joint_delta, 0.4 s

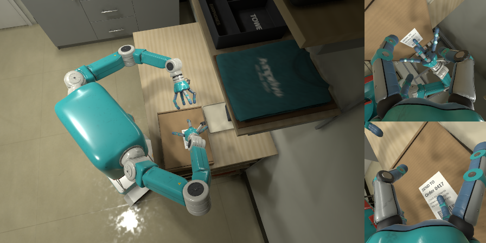R joints -40 125 28 135 -62 15 -24, 362 -253 107, 34 57 -75, -39 -64 -66, 87, tips 0 -52 124, 96 0 109, 0 48 123, -93 0 112. L joints 85 18 -57 76 115 -59 -134, 423 -163 206, -27 -79 -55, 94 -33 0, 77, tips 0 42 123, 70 0 123, 0 -48 123, -98 0 106. Torso joints 362. Base. Camera 41 -544 1226, 27 29 -92, 74 -67 0

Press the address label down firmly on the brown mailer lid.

R484504504498504488491509t500500500i500500500m500509500r496500497 L503521520493515470488532t500520500i527500485m500487500r502500502 B500500500
